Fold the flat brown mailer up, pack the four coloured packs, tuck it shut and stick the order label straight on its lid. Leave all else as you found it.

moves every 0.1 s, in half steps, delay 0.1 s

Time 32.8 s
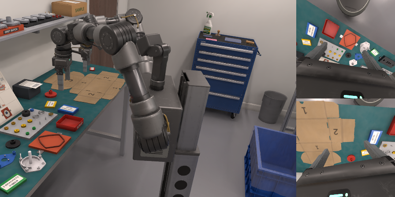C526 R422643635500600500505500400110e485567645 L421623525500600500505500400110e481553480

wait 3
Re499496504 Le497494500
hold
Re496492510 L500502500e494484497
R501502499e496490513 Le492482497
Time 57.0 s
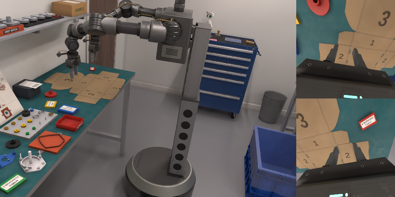C526 R413667739498600491518509598045e466569765 L398667654502600509519491598045e441572613

hold
L503498500
hold
R500524497 L503524497
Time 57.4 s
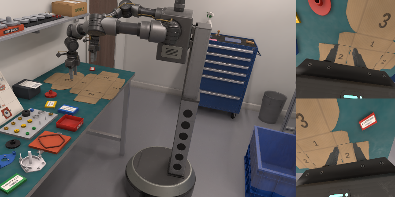C526 R413667739498600491518509598045e466569765 L397667654502600509518491598045e441572613

R503568492500498500500 L506566492
R506604489e496586479 L512604486500498500500
R506616489500496500500e501596472 L512614486
R504596490e502580470 L510596490
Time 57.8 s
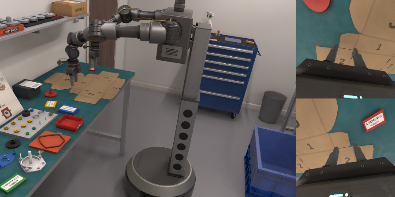C526 R414682738499600491517509598045e466578763 L399681652502600509517491598045e441580614

R503560492 L509560497
R501530496 L504530501
R501516499 L503516503
R500510500 L501510501
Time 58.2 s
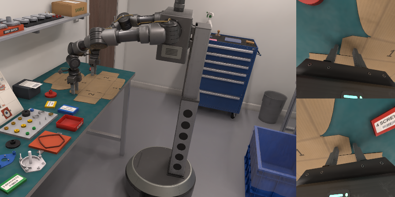C526 R414693736499600491516509598045e466590758 L400693652502600509517491598045e443590616

hold
hold
R499506490 L500504508
R497502483 L503502517
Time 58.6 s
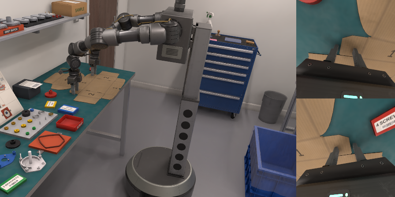C526 R414693736498600492516508598045e466591757 L400693652501600509517491598045e443591616

R496502482 L501502518500500500500
R497500489 L501500510
R499496493 L499494504
R499488493 L499486504503500500500
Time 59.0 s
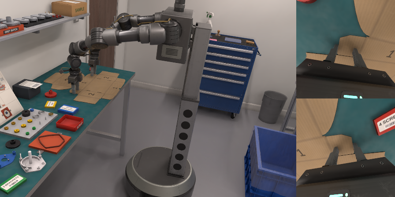C526 R414693735499600492516508598046e466591755 L401694654501600507517492598046e443591618

R500476492 L500476506
R499468490 L503470509
R499462484 L503464514
R498460480 L505460520
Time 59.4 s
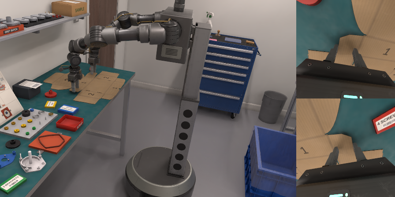C526 R413689734499600492516508598046e466588757 L400689654501600508516492598046e443588616

R496460473 L505460526
R496464473 L505464526
R500480492494500500500 L501480507506500500500
R504502516490500501500 L497502483510500499500
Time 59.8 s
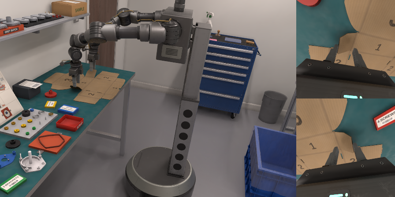C526 R413682730498600492516508598046e465583756 L401682658501600508517492598045e442583617

R505530531487500501500 L495530469513500496500
R504548527486500503500 L493548473513500496500
R503550514 L497550486510500499500
R501538504496500501500 L499540496
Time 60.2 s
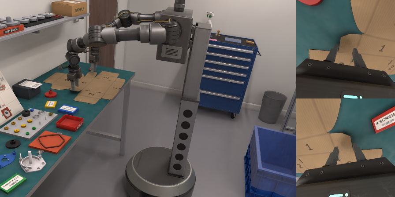C526 R414688735498599484516516597045e467586763 L400688653503599516516484597045e442587611

R499518490 L501520507
R499504487 L504502513
R497484486 L504484516
R497472486 L503472514
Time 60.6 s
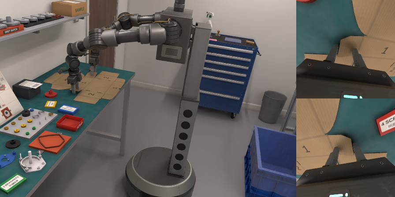C526 R414692734497598483516517597045e467590762 L401692654503598517516482597045e443591611

R496464482 L502464520
R496462473 L504462527
R494462465 L506462535
R494466456 L508466543
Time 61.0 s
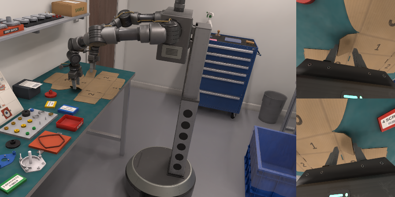C526 R413684730497599483516517597046e466586762 L401684658502599517516483597045e442586612

R492474452 L508472548
R492480449 L509480553
R492488449490500501500 L508488551510500499500
R492496449480500502500 L509496553520500498500
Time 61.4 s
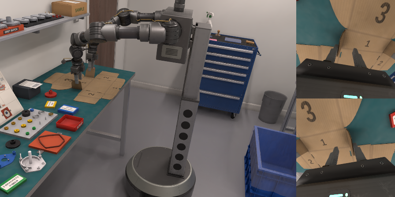C526 R411679720497598482516518597045e465583756 L403679668503598518516482597045e442583617

R494508453474500505500 L508508545526500495500
R492516455472500505500 L508518545528500495500
R495526463472500505500 L506526538528500495500
R495530469474500505500 L505530531524500496500
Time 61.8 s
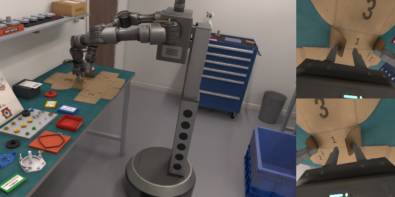C526 R410681711494594465515535592045e466587758 L404681677506594535516465592045e442587616

R495534477480500502500 L502534523520500498500
R496534482487500501500 L503534517513500499500
R499528487493500501500 L503528511507500499500
R500514494499500501500
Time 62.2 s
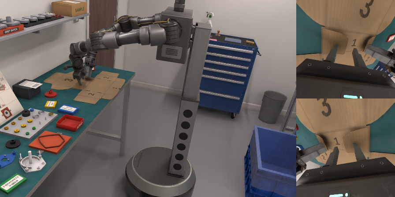C526 R409688706493589454514546587045e467595758 L405688682507589546515454587045e444595615

R500486500507500499500 L500486500493500501500
R501464504516500496500 L499464496483500503500e490454510
R502444520527500496500 L495442480474500505500e486430511
R508434537534500495500 L496434462466500505500
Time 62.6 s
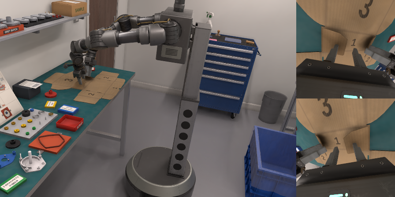C526 R409684707494592460515540590045e466593757 L405684681506592539515460590045e443593616

R512434547538500494500 L497434450462500506500
R522444551538500494500 L505444445462500506500
R548456553528500495500e502438528 L528458434473500504500
R578470552516500496500e513450577 L557470426484500501500
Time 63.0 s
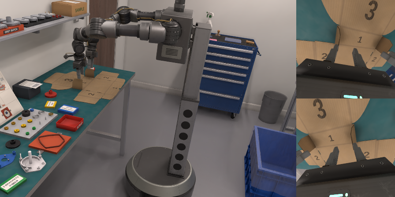C526 R412672716497599485516516597045e464579754 L405672671502599516517484597045e442578619

R601482544507500499500e524466599 L582482427492500500500
R608490532 L595488437496500501500
R613496522501500499500 L601498444497500500500
R611500515 L601502450
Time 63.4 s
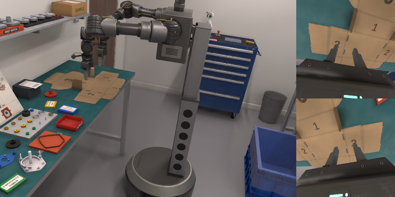C526 R433669724497599490516510598045e468571771 L422668657501599510517490598045e442572602

R613504511501500499500 L603504454499500499500
R612506512 L600506454
R602504510 L593504458
R586502509500500497500e512494521 L580502465499500499500e506500469
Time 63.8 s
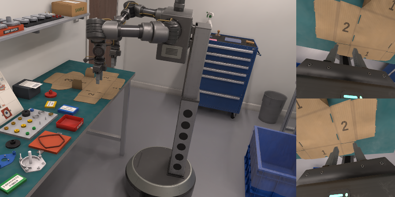C526 R455669727498600491516509598045e473572783 L442669647501600509516491598045e444573588

R564502505e505494509 L558502474e503498480
R541502505 L536502482e503498489
R518502502 L517502492
hold
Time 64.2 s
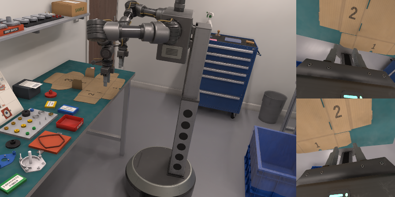C526 R467669728498600491517509598045e476571787 L453669643501600509516491598045e446573583

R500500500
hold
hold
R501540499 L501540499
R501580499 L500580500
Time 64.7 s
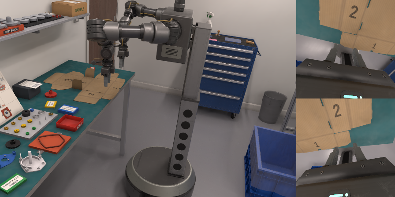C526 R467670728499600491516509598045e476571787 L453670643501600509517491598045e446573583

R500602500 L500602500
R496596499501500501500 L497596503
R500570497 L501572501
R503540494 L503540503
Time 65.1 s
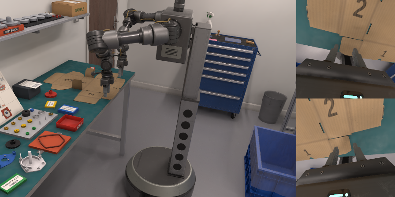C526 R467690728499600491517509598045e476586785 L453689643502600508516491598045e446587585

R503520497 L503520503
R500512497 L501512501
R499506493 L501506507
R497502486 L501502516e494498520
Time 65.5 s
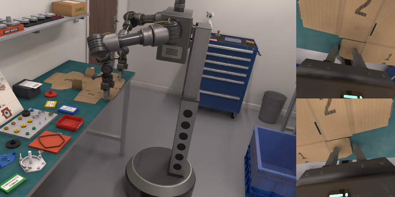C526 R467693727498600492516508598046e476591784 L453694643501600508516492598045e447592586

R496502484 L501502516
R496500490 L501500510
R497494494e497492497 L500494506
R497486494e496482499 L500486506
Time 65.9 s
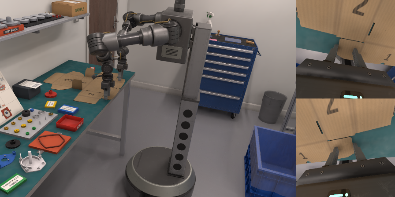C526 R467694726499600493517508598046e475591782 L454694645501600508516492598046e446591588

R499478493e497480503 L500478506
R499470490 L503470509
R497464486 L503464514
R496460482 L502460520
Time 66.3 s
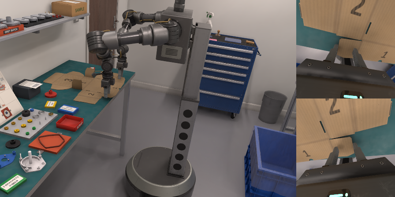C526 R467689725498600493517508598046e474588782 L454689645501600508516492598046e445589588

R496460476 L504460527
R495464474 L504464527
R499480493494500500500 L501480507507502499500
R503500517490500501500 L497502483510500499500
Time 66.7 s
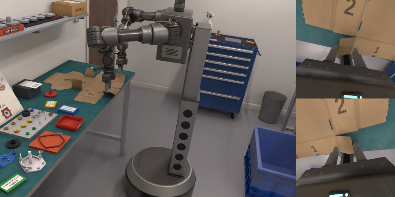C526 R466682721499600492516508598046e472582779 L454682649501600508517492598046e444583591

R505530531486500503500 L495528469513500499500
R505548528486500503500 L496548473514500497500
R504550516 L496550484
R500538503 L499538499
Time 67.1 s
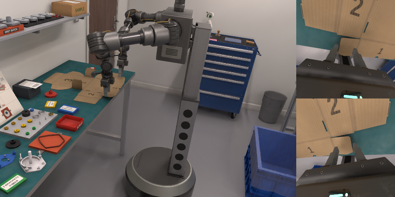C526 R467688726498599484517516597045e478587789 L453688644503599516516484597045e448588580

R499520493 L501520507
R499504487 L503504511
R497484486 L503486514
R499472484 L504472516
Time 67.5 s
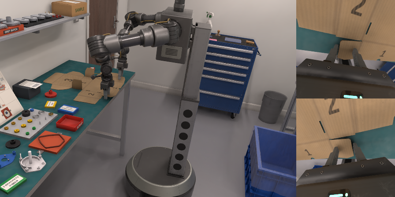C526 R467692725497599483516517597045e478591789 L453692645503599517516483597045e448592580

R498464480e488470487 L505464520e488474517
R496464476 L504464524e488472520
R498476480 L504476518
hold
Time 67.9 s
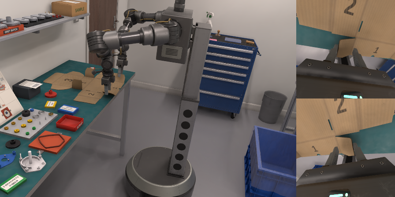C526 R466685722497599484516516597046e476586786 L454685649503599516516483597046e447587583

hold
hold
R498488480 L502488520
R494476465 L505476537
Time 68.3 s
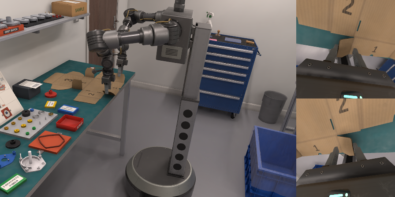C526 R466684721497599484517516597046e475585785 L454684649503599516516484597045e446586584

R492472452 L508472548
R491480450497500500500 L509478550503500500500
R491488450489500503500 L509488553510500499500
R491496450482500504500 L509498550518500496500
